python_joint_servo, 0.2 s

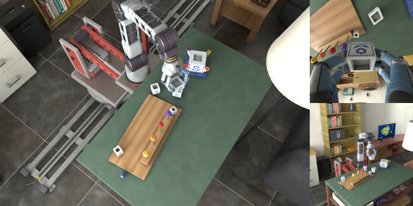R joints 21 -9 85 0 83 -94, 699 -147 1104, 33 -12 -94, 29 96 -2, 51, tips 18 -33 146, 18 34 146, -18 34 146, -18 -33 146. Torso joints 108. Base. Camera 973 -659 2158, -26 32 -91, 81 59 -2
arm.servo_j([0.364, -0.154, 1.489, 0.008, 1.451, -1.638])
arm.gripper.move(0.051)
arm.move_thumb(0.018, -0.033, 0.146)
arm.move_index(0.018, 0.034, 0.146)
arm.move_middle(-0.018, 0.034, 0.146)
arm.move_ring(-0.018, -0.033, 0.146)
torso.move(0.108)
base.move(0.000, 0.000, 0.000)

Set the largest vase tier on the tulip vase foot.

arm.servo_j([0.238, -0.202, 1.547, 0.036, 1.442, -1.683])
arm.gripper.move(0.036)
arm.move_thumb(0.018, -0.015, 0.142)
arm.move_index(0.018, 0.008, 0.140)
arm.move_middle(-0.018, 0.008, 0.140)
arm.move_ring(-0.018, -0.008, 0.140)
